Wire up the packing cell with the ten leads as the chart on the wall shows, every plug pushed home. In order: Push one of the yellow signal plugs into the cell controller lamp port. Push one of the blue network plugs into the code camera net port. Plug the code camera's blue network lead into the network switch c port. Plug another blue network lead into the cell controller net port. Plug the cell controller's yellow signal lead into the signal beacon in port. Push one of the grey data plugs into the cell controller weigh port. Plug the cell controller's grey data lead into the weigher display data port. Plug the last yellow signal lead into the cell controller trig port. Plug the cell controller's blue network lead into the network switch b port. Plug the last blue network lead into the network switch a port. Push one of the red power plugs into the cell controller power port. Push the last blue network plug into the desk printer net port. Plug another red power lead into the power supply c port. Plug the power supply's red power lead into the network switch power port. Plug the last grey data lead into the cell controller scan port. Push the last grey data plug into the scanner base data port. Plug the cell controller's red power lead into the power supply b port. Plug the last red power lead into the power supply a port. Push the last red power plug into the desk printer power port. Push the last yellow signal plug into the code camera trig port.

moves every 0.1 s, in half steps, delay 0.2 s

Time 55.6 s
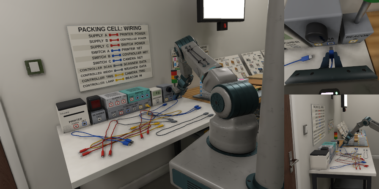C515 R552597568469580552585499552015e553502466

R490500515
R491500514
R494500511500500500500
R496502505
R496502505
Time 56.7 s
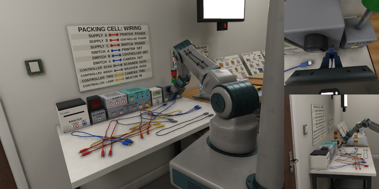C515 R550597573469580551585499552015e552507468

hold
R497500503502500501500
R499500497500500500500
R500500496
R500500496500500500500
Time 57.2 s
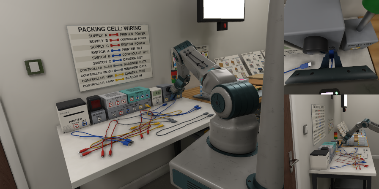C515 R549597574469580552585500552015e552507469

hold
R501500496
hold
hold
R501500496498500499511
hold
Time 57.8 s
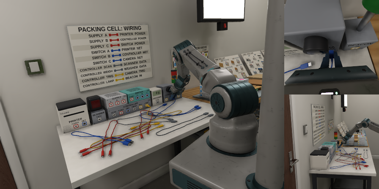C515 R549597574469580552585499552015e552507468

hold
hold
hold
hold
R505488493
R508476486
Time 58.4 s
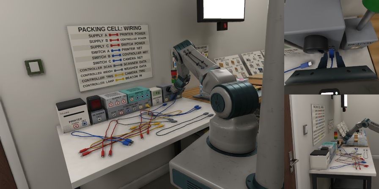C515 R549597573469580551585499552026e552507468

R507462475502508501500e488458476
R502458467500518500505
R483462466500538500500
R467476468500554500500
R456490471498562499500
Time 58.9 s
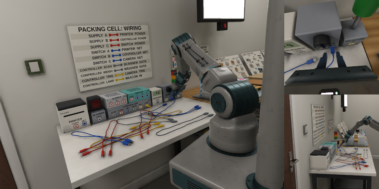C515 R551589567474580555590500543031e549498463

R455494472498566499500e364524447
R457500473501568498500e344558444
R454502474501566498500e345590442
R456508475501564498500e361614448
R458516476501564498500e390626457
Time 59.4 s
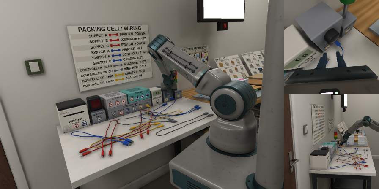C515 R540587559508580560599500486031e520499449

R463524478501554498500e426614470
R478530485501534498500
R491526495500516500500
R498516499
hold
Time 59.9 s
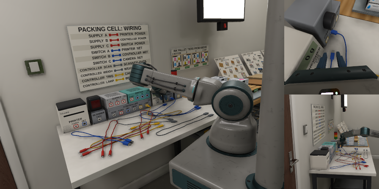C515 R531592554533579551584500445031e496526440

hold
hold
R502508501
R503518499
R501532498
R501540498
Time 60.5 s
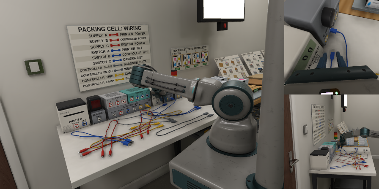C515 R531594554534580550583500444031e496528440

R500534500
R502520501501498498500
R500510500
hold
R498504499
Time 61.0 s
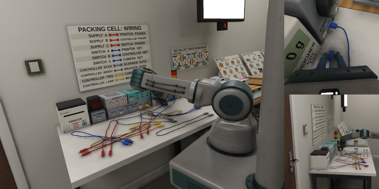C515 R531602554534579551584500445031e495532441

R498504499499500502469
hold
hold
hold
hold
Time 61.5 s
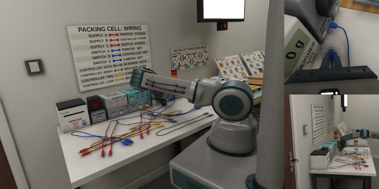C515 R531602554534579551584500445015e495531441

hold
R498490499
R496472499500498500500
R495446492500490500500
R487432482500476500500e502426473
R476432467499456502500
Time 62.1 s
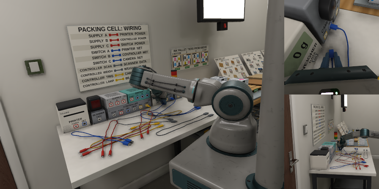C515 R530598554533579551584500446015e495530440

R464442452499440502500
R461448445498432499500
R458456441498426499500
R454464440498424499500
R455464444498426499500e640398503
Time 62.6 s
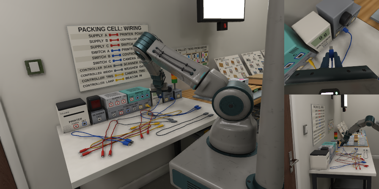C515 R523582542505580560600500492015e505496432

R453476459498434499500e600444508
R456492479500446500500e558480515
R459508506499466502500
R463514529499482502500
R473512533
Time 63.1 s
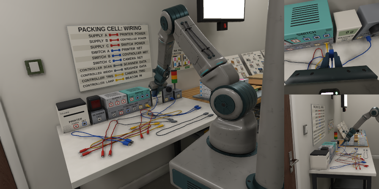C515 R511577532472580553588499548015e535473433

R485504524
R496500511500500500500
hold
hold
hold
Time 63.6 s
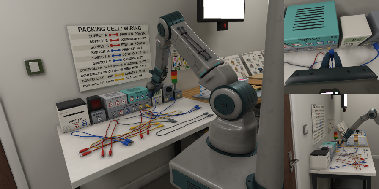C515 R506578538469580551585499552015e532478438

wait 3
R496500509
R491500518
R488500521
R489498519
R491498518
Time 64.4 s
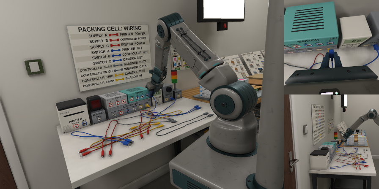C515 R505579540469580551585500552015e531479439

R493500514
R496500511
hold
hold
R496500509
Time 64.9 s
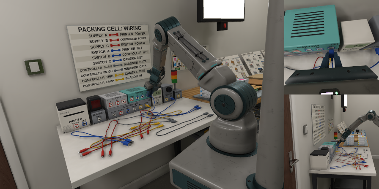C515 R503578543469581551585500552015e529482441

R493500512
R492502516504500501500
R489502517
R492502516
hold
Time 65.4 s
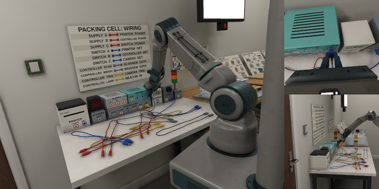C515 R502578544469580551585500552015e529483441

R494502511
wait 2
R497500503
R501500498501500498500
R501500496
hold
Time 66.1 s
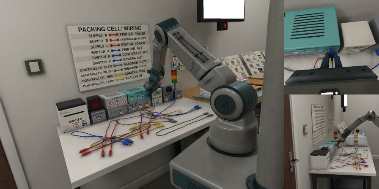C515 R502579544469580551585500552015e529483442

hold
R501500498498500499511
hold
R503500499
hold
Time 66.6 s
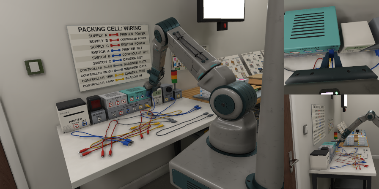C515 R502579544470580551585499552024e528483441

hold
hold
R503488493
R510474485500502500500
R526464476500508500500
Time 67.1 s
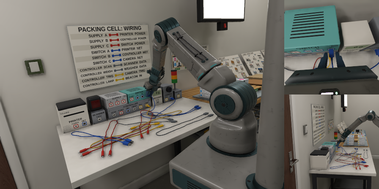C515 R503579544470581551585499552026e528483441

R543464471500518500500
R567478474498534499500e488476459
R584496480494550498500
R596508485494560500500
R602514485494564500500
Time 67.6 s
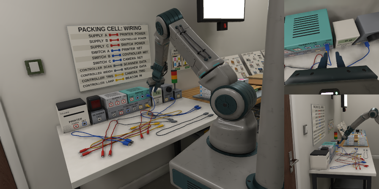C515 R512571538477581554592499540026e529476433

R606516484494564500500
R604520486494564498500
R604522486494564498500e433564507
R602526485496564500500e440572518
R602530485495564502500e454576532
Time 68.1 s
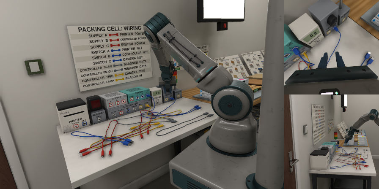C515 R539574534509584554599500484026e516482428

R602532485495562502500e469576542
R604536486495562502500e483576551
R602540485495562502500e497574559
R593544486497556503500e507568556
R578546486499546504500e513558550
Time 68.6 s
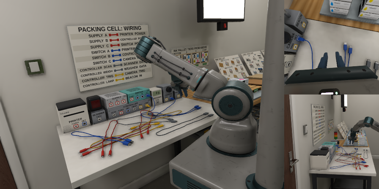C515 R566582530534587537573500432026e505501437

R550538491499530502500
R523530496499516502500
R506518500500506500500
R500506500
hold
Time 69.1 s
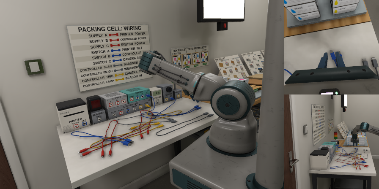C515 R584593528542588521544500410026e508515449

hold
R500502489500494500495
R498504476500488500500
R496508460500480500500
R495514451498476499500
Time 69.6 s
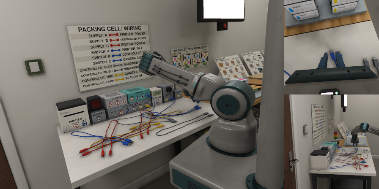C515 R584594527542588522545500411026e508514448

R497524463499484502500
R499534480499492502500
R500534494
R500524500
R500512500
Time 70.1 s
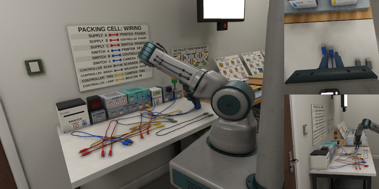C515 R583599518538588527558500418021e509505444

R500512500
R500512500498500499479
hold
hold
hold
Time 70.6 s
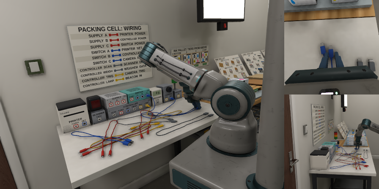C515 R583601518539588529558501419015e510505445

hold
hold
R501498498
R498480499e495496492
R496444500499498502500e491482478
R486416497500496500500e490464464
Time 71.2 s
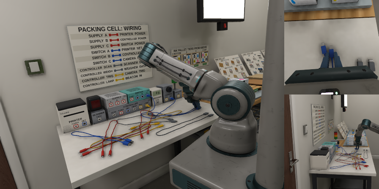C515 R583601518539588528558500419015e509506445

R470402495500488500500e489450449
R451400494500480500500e487446437
R430412493500472500500
R413426493500466500500
R399442490498460499500
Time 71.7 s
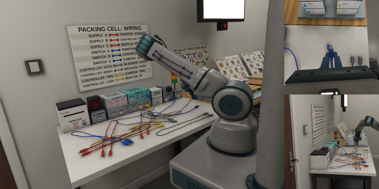C515 R577580517536588531565500424015e507495433

R391454489500456500500
R386468489500454500500
R387478488500454500500e507468441
R385488489500452500500e510472450
R383498488500452500500e514474463
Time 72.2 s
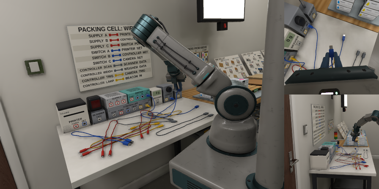C515 R549565514522588542589500454015e506482413

R385508489499452502500e516478474
R385518489499454502500e516482487
R385528489500454500500e513488499
R386536489502454501500e509494510
R391546489499456502500
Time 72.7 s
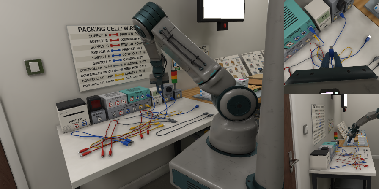C515 R518566510502588547600500496015e509476404

R393552490499456502500
R397558491499458502500
R403562496500462500500
R416568507500468500500
R431572519499478502500e480548554
